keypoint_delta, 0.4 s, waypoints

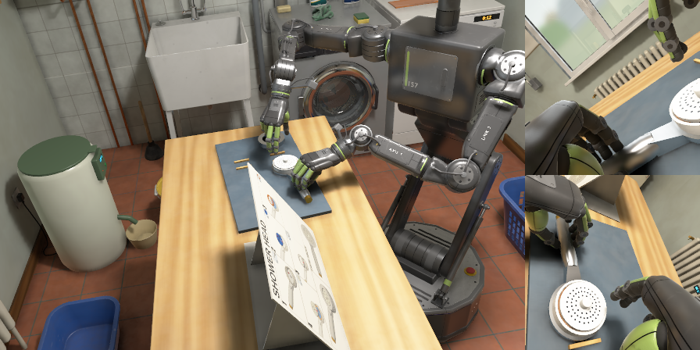R -23 816 1312, -1 100 1, -42 1 -91, 96, tips 15 -10 124, 24 103 125, 6 103 125, -10 41 66, -22 40 59. L 31 869 1144, -47 87 -14, 83 49 26, 19, tips 15 -29 124, 22 -62 126, 4 -63 125, -12 -62 122, -27 -58 110. Base. Camera 1766, -6 58 81, 100 10 0

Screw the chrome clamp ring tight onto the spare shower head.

R468518623453503506560499485t500500500i500500500m500500500r500500500l500500500 L500502500488494496513509504t502475491i499517494m501511495r500502500l500500500 B500500500
